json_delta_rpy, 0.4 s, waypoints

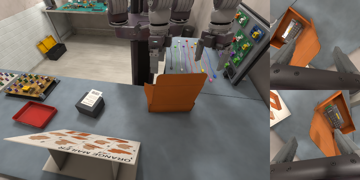R 490 -12 338, 16 6 -99, -90 42 -12, 94. L 489 202 335, 14 8 -99, 87 46 16, 94. Base. Camera 913 -120 659, -66 2 -75, 4 100 -2

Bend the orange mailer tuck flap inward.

{"right": {"position": {"x": 20.1, "y": 21.1, "z": -29.8}, "rotation": {"roll": -1.5, "pitch": 1.0, "yaw": 25.6}}, "left": {"position": {"x": 20.4, "y": -20.4, "z": -29.9}, "rotation": {"roll": 4.9, "pitch": 6.7, "yaw": -24.5}}, "base": {"forward": 0.1, "left": 0.0, "turn_left": 0.0}}
